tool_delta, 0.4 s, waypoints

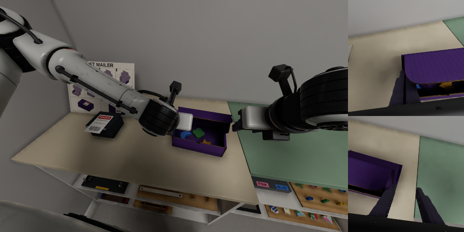R 240 293 264, 14 82 56, 99 -7 -15, 52. L 14 340 348, 18 71 68, 97 -2 -23, 2. Base. Head 15 42. Camera 1331, 0 67 74, 100 0 0

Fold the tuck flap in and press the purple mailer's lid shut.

R534507476505490436500 L500499500500499500498 B500500500 E500500
